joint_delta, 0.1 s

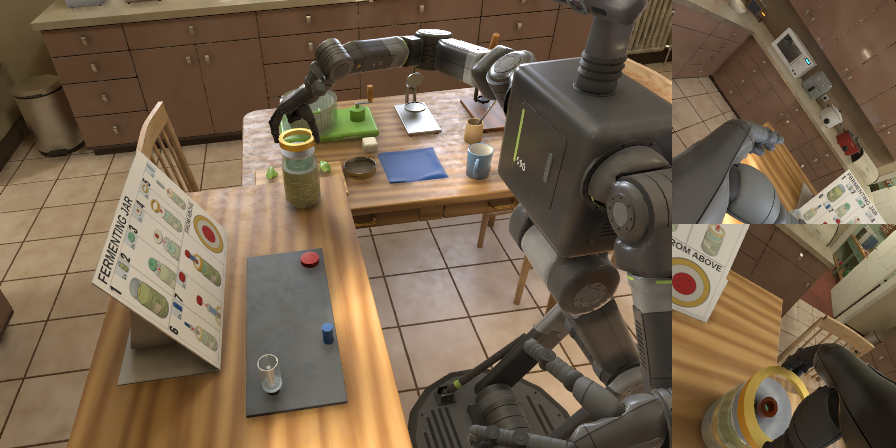R joints 58 78 -50 108 -121 74 -132, 464 -438 1088, 0 0 -100, 95 -32 0, 87, tips 15 -5 125, 24 97 125, 6 97 125, -10 43 56, -22 42 51. L joints -2 32 68 127 86 -85 73, 316 441 1239, 63 -77 -9, -75 -64 19, 96, tips 15 12 123, 21 -106 124, 4 -106 125, -13 -107 122, -28 -104 102. Torso joints 387. Base. Camera 521 725 1718, -10 -78 -62, -99 16 -5

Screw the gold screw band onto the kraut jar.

R497501499501497497503485t500521502i499488501m500490500r500500500l500500500 B500500500
